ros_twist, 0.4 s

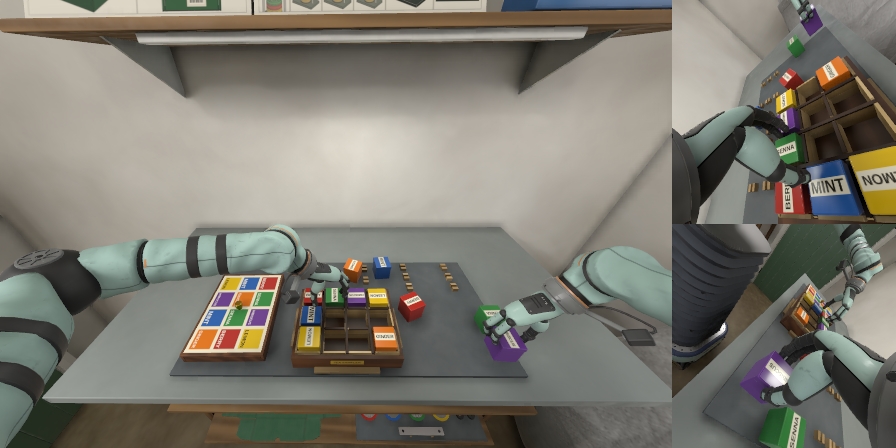R 420 -321 98, 0 -1 -100, 2 100 -1, 41, tips 13 11 104, 20 64 105, 5 64 106. L 503 42 93, 0 0 -100, -46 89 0, 59, tips 13 -3 105, 20 -75 105, 6 -74 105. Base. Camera 158 4 540, 83 5 -56, 6 -100 -1

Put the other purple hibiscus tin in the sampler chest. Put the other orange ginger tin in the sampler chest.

right_twist: {linear: {x: 0.001, y: 0.199, z: 0.073}, angular: {x: -0.02, y: 0.00, z: -0.87}}
right_gripper: {position: 0.026}
right_thumb: {thumb_x: 0.000, thumb_y: 0.000, thumb_z: 0.000}
right_index: {index_x: 0.000, index_y: 0.000, index_z: 0.000}
right_middle: {middle_x: 0.000, middle_y: 0.000, middle_z: 0.000}
left_twist: {linear: {x: 0.222, y: -0.091, z: 0.000}, angular: {x: -0.01, y: 0.01, z: 1.12}}
left_gripper: {position: 0.058}
left_thumb: {thumb_x: 0.000, thumb_y: -0.003, thumb_z: 0.000}
left_index: {index_x: 0.000, index_y: 0.000, index_z: 0.000}
left_middle: {middle_x: 0.000, middle_y: 0.000, middle_z: 0.000}
cmd_vel: {linear: {x: 0.000, y: 0.000}, angular: {z: 0.000}}
